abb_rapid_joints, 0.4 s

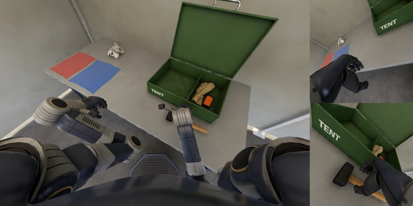R joints 48 -12 -69 121 -37 -86 38, 386 -148 72, 2 -1 -100, 89 -46 2, 50, tips 15 14 125, 21 79 126, 4 79 126, -12 80 121, -28 81 110. L joints -36 29 77 132 1 -115 -53, 364 283 160, 0 0 -100, -99 15 0, 43, tips 15 -18 124, 21 -76 125, 4 -76 125, -13 -77 121, -28 -79 110. Torso joints 580. Base. Head 0 57. Camera 102 0 648, 54 0 -84, 0 -100 0
T_ROB_R: MoveAbsJ [48.2,-12.3,-69.1,120.9,-37.4,-85.9,37.6], vmax, fine, tool0;
T_ROB_R: g_MoveTo 49.8;
T_ROB_R: Set_thumb [15.2,14.3,124.5];
T_ROB_R: Set_index [20.6,78.9,125.7];
T_ROB_R: Set_middle [3.7,79.3,125.7];
T_ROB_R: Set_ring [-12.3,80.0,121.2];
T_ROB_R: Set_little [-27.8,81.3,109.6];
T_ROB_L: MoveAbsJ [-35.7,28.6,76.7,131.9,1.4,-115.1,-52.9], vmax, fine, tool0;
T_ROB_L: g_MoveTo 43.2;
T_ROB_L: Set_thumb [14.5,-17.9,124.2];
T_ROB_L: Set_index [20.8,-75.9,125.4];
T_ROB_L: Set_middle [3.9,-76.2,125.2];
T_ROB_L: Set_ring [-12.7,-76.7,121.4];
T_ROB_L: Set_little [-27.7,-78.9,109.6];
Set_torso [580.3];
Set_base [0.0,0.0,0.0];
Set_head [0.0,57.1];

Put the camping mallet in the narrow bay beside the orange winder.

T_ROB_R: MoveAbsJ [45.0,-17.2,-62.4,116.5,-39.5,-77.1,38.1], vmax, fine, tool0;
T_ROB_R: g_MoveTo 47.6;
T_ROB_R: Set_thumb [15.3,15.7,124.5];
T_ROB_R: Set_index [20.6,78.7,125.7];
T_ROB_R: Set_middle [3.7,78.4,125.7];
T_ROB_R: Set_ring [-12.3,77.8,121.2];
T_ROB_R: Set_little [-27.8,80.3,109.6];
T_ROB_L: g_MoveTo 43.3;
T_ROB_L: Set_thumb [14.7,-18.4,124.3];
T_ROB_L: Set_index [20.8,-75.4,125.4];
T_ROB_L: Set_middle [3.9,-76.1,125.1];
T_ROB_L: Set_little [-27.5,-78.3,109.5];
Set_head [0.2,57.0];
